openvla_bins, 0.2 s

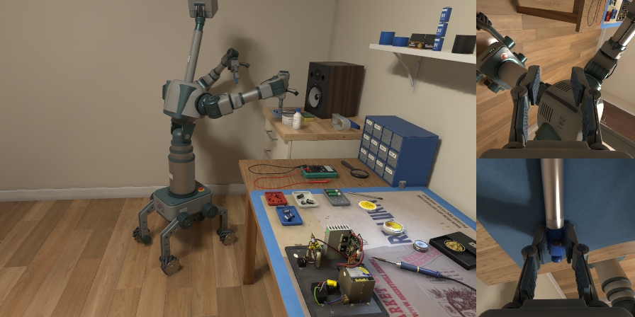R 273 -312 2089, -5 92 38, -18 37 -91, 20. L -9 -517 2093, 13 89 -43, 15 -44 -88, 40. Base. Camera 1394, 3 -92 -38

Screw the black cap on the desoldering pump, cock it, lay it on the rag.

128 128 128 128 126 127 81 128 128 128 128 128 128 106 128 128 128
